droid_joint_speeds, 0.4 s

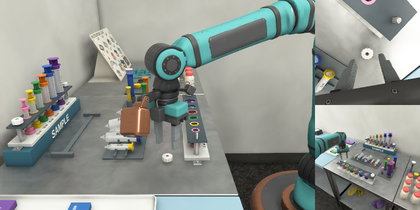R joints -1 5 97 0 77 -29, 710 15 63, 0 0 -100, -50 87 0, 45. Camera 942 641 430, -29 -88 -36, -94 33 -4

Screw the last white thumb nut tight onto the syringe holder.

[0.00, 0.02, 0.12, 0.00, -0.15, -0.01, 0.59]
